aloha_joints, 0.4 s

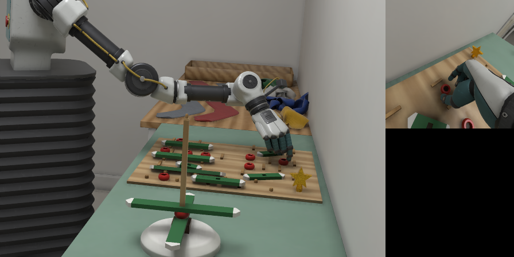R joints 45 20 46 -20 -65 92, 616 -535 40, 34 -1 -94, -2 -100 0, 23, tips 15 20 125, 15 74 125, 7 44 74, -10 40 66, -21 39 59. Torso joints 304. Base. Camera -207 -1787 513, 38 89 -27, 92 -38 5
[0.787, 0.355, 0.801, -0.353, -1.142, 1.607, 0.24, 0.015, 0.020, 0.125, 0.015, 0.074, 0.125, 0.007, 0.044, 0.074, -0.010, 0.040, 0.066, -0.021, 0.039, 0.059, 0.304, 0.000, 0.000, 0.000]

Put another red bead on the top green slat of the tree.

[0.791, 0.348, 0.741, -0.371, -1.091, 1.634, 0.24, 0.016, 0.021, 0.125, 0.015, 0.073, 0.125, 0.007, 0.044, 0.074, -0.010, 0.040, 0.066, -0.021, 0.039, 0.059, 0.304, 0.000, 0.000, 0.000]
